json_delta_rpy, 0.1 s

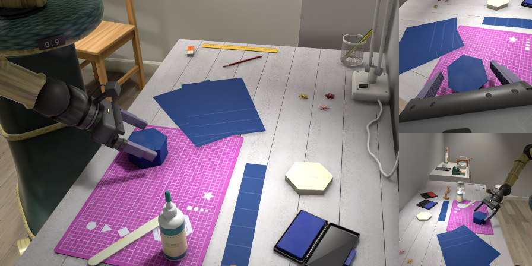R 427 147 728, 19 74 -65, 97 -24 1, 110. Camera 1182 -91 1311, -72 36 -59, 48 88 -6

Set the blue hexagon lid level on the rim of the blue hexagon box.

{"arm": {"position": {"x": -0.1, "y": -1.0, "z": 5.3}}}
